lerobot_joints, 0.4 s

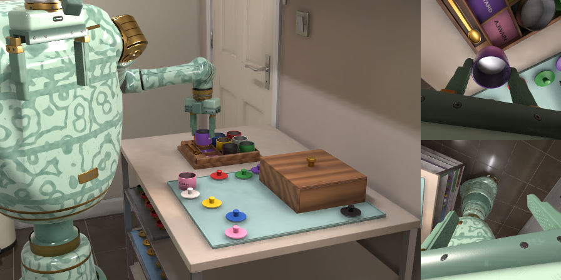R joints 129 53 -89 117 -106 133 -160, 344 -226 480, 0 0 -100, 0 -100 0, 110. L joints -49 25 69 109 100 -119 -82, 34 608 119, 1 -1 -100, 99 16 1, 55. Torso joints 396. Base. Camera 1042 -780 670, -55 77 -32, 82 57 -1
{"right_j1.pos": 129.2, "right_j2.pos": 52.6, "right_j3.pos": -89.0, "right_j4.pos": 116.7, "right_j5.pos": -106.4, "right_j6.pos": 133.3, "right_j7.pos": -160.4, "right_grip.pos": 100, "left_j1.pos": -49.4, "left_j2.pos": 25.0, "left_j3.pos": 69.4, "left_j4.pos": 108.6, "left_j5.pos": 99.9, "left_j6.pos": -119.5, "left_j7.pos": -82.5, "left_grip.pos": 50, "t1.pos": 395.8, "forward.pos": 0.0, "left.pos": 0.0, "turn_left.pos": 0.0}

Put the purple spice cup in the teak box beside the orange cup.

{"right_j1.pos": 129.2, "right_j2.pos": 52.7, "right_j3.pos": -89.0, "right_j4.pos": 116.7, "right_j5.pos": -106.5, "right_j6.pos": 133.3, "right_j7.pos": -160.5, "right_grip.pos": 100, "left_j1.pos": -46.9, "left_j2.pos": 27.5, "left_j3.pos": 74.2, "left_j4.pos": 93.5, "left_j5.pos": 96.9, "left_j6.pos": -117.2, "left_j7.pos": -97.7, "left_grip.pos": 45, "t1.pos": 395.8, "forward.pos": 0.0, "left.pos": 0.0, "turn_left.pos": 0.0}
